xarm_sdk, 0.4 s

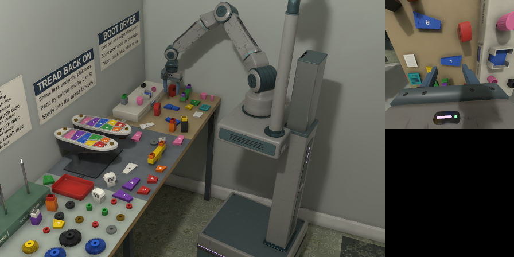R 596 -66 119, 1 0 -100, 99 16 1, 61. Base. Camera -550 1709 1174, 42 -74 -52, -86 -51 3
arm.set_servo_cartesian([596.2, -66.3, 119.1, 179.7, -0.2, 99.3])
arm.set_gripper_position(472)
base.move(0.0, 0.0, 0.0)

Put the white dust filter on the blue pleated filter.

arm.set_servo_cartesian([493.4, -85.9, 108.6, 179.7, -0.2, 98.8])
